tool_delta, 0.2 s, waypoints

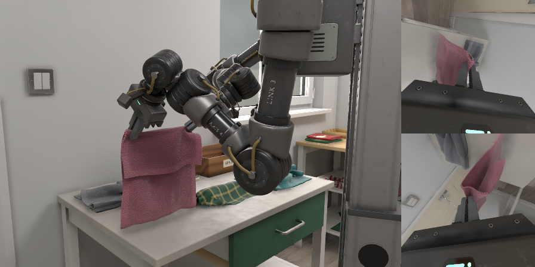R -32 133 1005, -79 61 -6, 53 64 -56, 4. L -176 132 865, -44 77 46, -54 -64 55, 6. Base. Camera 410, 0 15 99, 100 0 0

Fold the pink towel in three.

R503505504501499499496 L500495506499500500501 B500500500
